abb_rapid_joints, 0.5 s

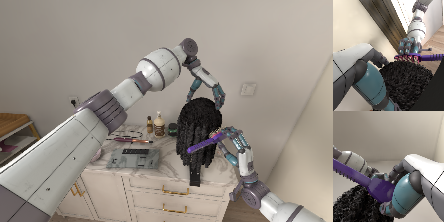R joints 31 47 -40 102 47 56 1, 664 -190 351, 78 57 25, -20 -15 97, 53, tips 20 20 153, 30 93 154, 5 93 154. L joints 98 7 -59 53 101 -95 -62, 782 -109 461, 1 1 -100, 35 94 1, 119, tips 21 16 150, 30 -125 155, 5 -131 154. Torso joints 544. Base. Head 6 29. Camera 149 8 750, 88 9 -48, 10 -100 0
T_ROB_R: MoveAbsJ [30.7,47.5,-40.2,101.8,47.0,56.1,1.0], vmax, fine, tool0;
T_ROB_R: g_MoveTo 53.1;
T_ROB_R: Set_thumb [20.2,19.5,153.2];
T_ROB_R: Set_index [29.7,92.7,154.3];
T_ROB_R: Set_middle [5.2,93.4,153.9];
T_ROB_L: MoveAbsJ [98.4,6.9,-59.4,53.0,100.9,-95.0,-61.8], vmax, fine, tool0;
T_ROB_L: g_MoveTo 119.0;
T_ROB_L: Set_thumb [21.4,15.5,150.4];
T_ROB_L: Set_index [29.8,-125.4,154.6];
T_ROB_L: Set_middle [5.4,-130.6,154.2];
Set_torso [543.5];
Set_base [0.0,0.0,0.0];
Set_head [5.6,28.5];

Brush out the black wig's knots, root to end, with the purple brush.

T_ROB_R: MoveAbsJ [33.5,39.9,-42.7,90.5,41.2,67.7,4.5], vmax, fine, tool0;
T_ROB_R: g_MoveTo 38.4;
T_ROB_R: Set_thumb [24.5,67.7,138.3];
T_ROB_R: Set_index [29.5,60.9,144.6];
T_ROB_R: Set_middle [6.6,75.6,149.1];
T_ROB_L: MoveAbsJ [97.9,6.9,-59.5,52.8,100.8,-94.7,-62.2], vmax, fine, tool0;
T_ROB_L: g_MoveTo 107.5;
T_ROB_L: Set_thumb [23.4,8.3,151.5];
T_ROB_L: Set_index [28.9,-112.1,157.3];
T_ROB_L: Set_middle [5.4,-130.7,154.2];
Set_base [0.0,-0.2,0.0];
